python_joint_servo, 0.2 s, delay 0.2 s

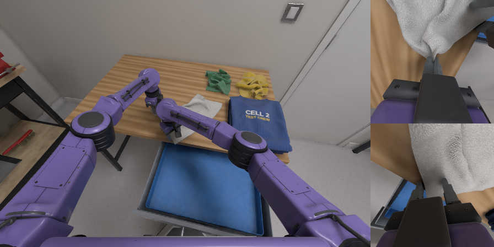R joints 69 -8 97 47 -85 -102 49, 561 60 835, 5 -7 -100, 61 -79 9, 50. L joints 84 5 79 26 -53 -95 -53, 677 155 891, 0 0 -100, -98 20 0, 5. Torso joints 779. Base. Head 0 52. Camera 125 0 1488, 62 0 -79, 0 -100 0
right.servo_j([1.204, -0.134, 1.693, 0.814, -1.486, -1.772, 0.853])
right.gripper.move(0.050)
left.servo_j([1.464, 0.090, 1.373, 0.448, -0.925, -1.660, -0.918])
left.gripper.move(0.005)
torso.move(0.779)
base.move(0.000, 0.000, 0.000)
head.move(0.000, 0.906)

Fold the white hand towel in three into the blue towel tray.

right.servo_j([1.204, -0.139, 1.685, 0.807, -1.497, -1.763, 0.850])
right.gripper.move(0.044)
left.servo_j([1.463, 0.086, 1.374, 0.440, -0.924, -1.661, -0.925])
left.gripper.move(0.000)
